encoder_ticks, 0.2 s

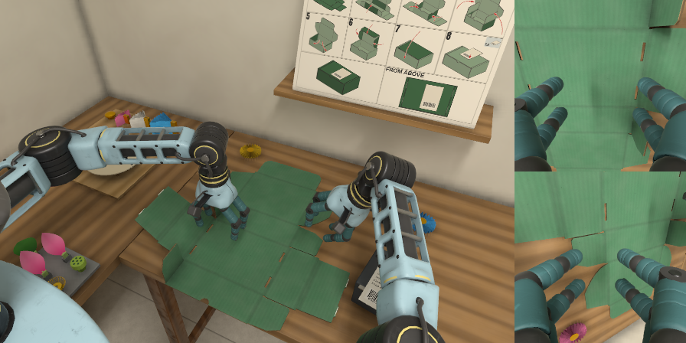R joints 72 44 -60 71 -81 89 117, 572 -216 869, 2 49 -87, 4 87 49, 34, tips 18 -25 131, 19 25 131, -19 25 131, -19 -25 131. L joints 90 13 -86 81 -90 93 157, 486 -7 859, -1 -1 -100, 1 100 -1, 74, tips 19 45 131, 19 -45 131, -19 -45 131, -19 45 131. Torso joints 574. Base. Camera 24 -354 1509, 66 36 -66, 45 -89 -3
2871,2552,1360,2861,1124,3058,3377,34,18,-25,131,19,25,131,-19,25,131,-19,-25,131,3071,2192,1064,2965,1022,3102,3839,74,19,45,131,19,-45,131,-19,-45,131,-19,45,131,574,0,0,2048

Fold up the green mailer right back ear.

2822,2574,1375,2860,1130,2970,3413,35,18,-26,131,19,25,131,-19,25,131,-19,-25,131,3032,2175,1028,2950,985,3060,3842,74,19,45,131,19,-45,131,-19,-45,131,-19,46,131,574,0,0,2048
